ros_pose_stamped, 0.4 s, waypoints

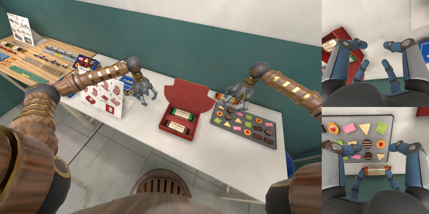R 653 -447 1004, 0 0 -100, 92 38 0, 107, tips 0 -64 179, 63 0 179, 0 64 179, -64 0 179. L 640 155 1007, 1 -14 -99, -3 99 -14, 70, tips 0 45 179, 45 0 179, 0 -44 179, -44 0 179. Base. Head 5 55. Camera 108 7 1683, 57 5 -82, 9 -100 0
right_pose: {position: {x: 0.6525, y: -0.4470, z: 1.0037}, orientation: {x: 0.556, y: 0.831, z: 0.001, w: 0.001}}
right_gripper: {position: 0.1075}
right_thumb: {thumb_x: 0.0000, thumb_y: -0.0635, thumb_z: 0.1788}
right_index: {index_x: 0.0633, index_y: -0.0002, index_z: 0.1788}
right_middle: {middle_x: 0.0002, middle_y: 0.0636, middle_z: 0.1786}
right_ring: {ring_x: -0.0636, ring_y: -0.0002, ring_z: 0.1788}
left_pose: {position: {x: 0.6402, y: 0.1553, z: 1.0065}, orientation: {x: -0.016, y: 0.997, z: -0.072, w: 0.002}}
left_gripper: {position: 0.0697}
left_thumb: {thumb_x: 0.0000, thumb_y: 0.0450, thumb_z: 0.1791}
left_index: {index_x: 0.0450, index_y: 0.0002, index_z: 0.1788}
left_middle: {middle_x: -0.0004, middle_y: -0.0444, middle_z: 0.1789}
left_ring: {ring_x: -0.0441, ring_y: 0.0004, ring_z: 0.1788}
base: {forward: 0.0000, left: 0.0000, turn_left: 0.000}
head: {pan: 0.086, tilt: 0.961}

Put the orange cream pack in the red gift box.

right_pose: {position: {x: 0.6552, y: -0.4497, z: 1.0005}, orientation: {x: 0.556, y: 0.831, z: 0.002, w: 0.000}}
right_gripper: {position: 0.1080}
right_thumb: {thumb_x: 0.0000, thumb_y: -0.0645, thumb_z: 0.1787}
right_index: {index_x: 0.0638, index_y: -0.0005, index_z: 0.1788}
right_middle: {middle_x: 0.0000, middle_y: 0.0634, middle_z: 0.1787}
right_ring: {ring_x: -0.0640, ring_y: 0.0005, ring_z: 0.1788}
left_pose: {position: {x: 0.6428, y: 0.1523, z: 1.0052}, orientation: {x: -0.016, y: 0.997, z: -0.072, w: 0.001}}
left_index: {index_x: 0.0451, index_y: 0.0002, index_z: 0.1790}
left_middle: {middle_x: -0.0004, middle_y: -0.0445, middle_z: 0.1789}
left_ring: {ring_x: -0.0444, ring_y: 0.0004, ring_z: 0.1789}
base: {forward: 0.0001, left: -0.0004, turn_left: 0.000}
head: {pan: 0.085, tilt: 0.961}
